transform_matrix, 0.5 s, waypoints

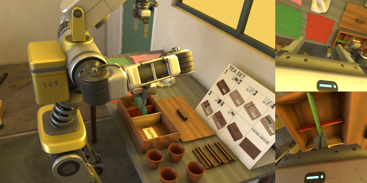R 339 65 78, 0 -1 -100, 100 0 0, 3. L 418 338 352, 0 0 -100, 0 -100 0, 110. Base. Camera -100 -850 803, 34 77 -53, 93 -37 7
right matrix: 0.002 1.000 0.002 0.339 1.000 -0.002 -0.009 0.065 -0.009 0.002 -1.000 0.078; gripper: 0.003
left matrix: 1.000 0.001 0.000 0.418 0.001 -1.000 0.000 0.338 0.000 0.000 -1.000 0.352; gripper: 0.110
base: 0.000 0.000 0.000

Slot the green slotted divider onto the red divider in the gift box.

right matrix: 0.003 1.000 0.002 0.339 1.000 -0.003 -0.008 0.065 -0.008 0.002 -1.000 0.072; gripper: 0.000
